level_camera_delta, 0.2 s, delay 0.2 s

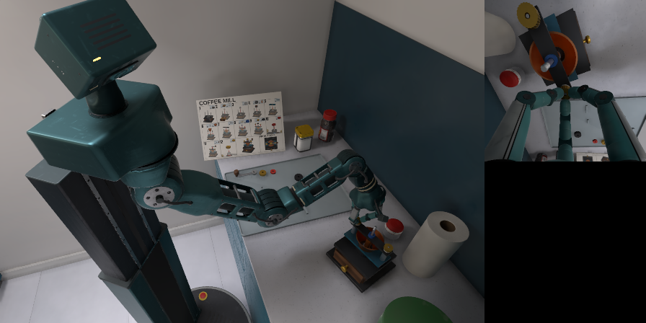R 352 799 567, 2 100 0, -94 2 35, 11, tips 0 -12 150, 12 7 151, -13 8 151. Base. Camera 991, -3 68 73, 100 4 0

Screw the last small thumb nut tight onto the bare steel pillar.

R500515501500525502489t500508496i485491492m515491492 B500500500
